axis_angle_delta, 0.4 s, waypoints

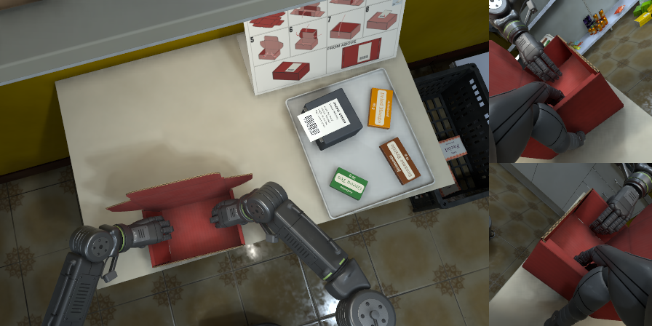R 609 -92 20, 0 -11 -99, 2 99 -11, 81, tips 13 -10 103, 18 89 104, 4 90 105, -11 90 103, -23 86 87. L 607 112 22, 0 -3 -100, -6 100 -3, 31, tips 13 -20 103, 18 -63 105, 3 -64 105, -10 -64 102, -24 -62 91. Base. Camera 538 -101 1052, 20 -4 -98, -21 -98 0

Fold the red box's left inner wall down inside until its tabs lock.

right position: -0.1 -0.1 -0.6; rotation: -0.95 0.29 0.08 1.4; gripper: 8.0; thumb: 0.0 0.0 0.0; index: 0.0 0.0 0.0; middle: 0.1 0.3 0.0; ring: 0.0 0.0 0.0; little: 0.0 0.0 0.0
left position: 0.1 0.3 0.1; rotation: -1.00 -0.06 0.05 4.9; gripper: 1.0; thumb: 0.1 -1.3 -0.2; index: 0.0 0.9 -0.1; middle: 0.0 0.6 -0.1; ring: 0.0 0.2 0.0; little: 0.0 0.2 0.0
base: 0.0 0.0 0.0
